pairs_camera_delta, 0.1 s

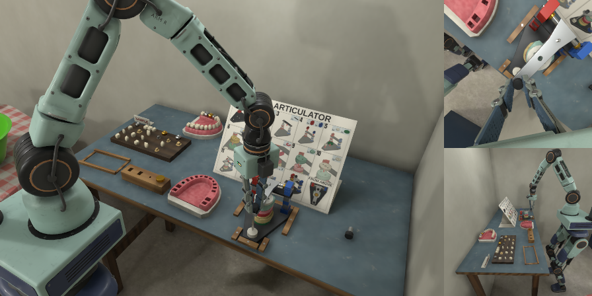R 86 147 881, 2 81 58, 88 -29 38, 21. Base. Camera 1586, 1 -83 -56

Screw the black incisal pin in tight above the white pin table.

position x=+1 y=+0 z=+1 rotation rx=-0.3 ry=+24.5 rz=+16.5 grip=-5
